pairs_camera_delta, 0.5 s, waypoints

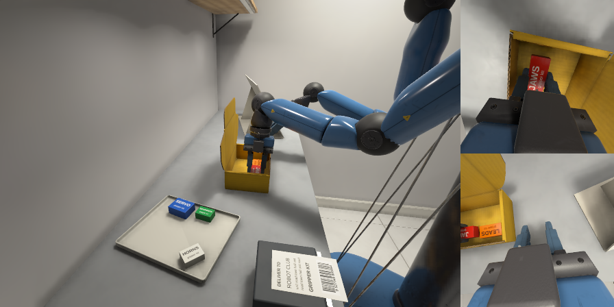R 170 -94 939, -66 62 43, 18 -43 88, 34. L 87 60 758, -8 96 27, -98 -12 14, 34. Base. Camera 423, 0 -90 -44

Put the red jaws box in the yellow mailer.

R: position x=+1 y=+0 z=+0 rotation rx=+0.0 ry=+0.0 rz=+0.0 | L: position x=+1 y=+14 z=+6 rotation rx=-0.2 ry=+1.1 rz=-2.3 grip=+15
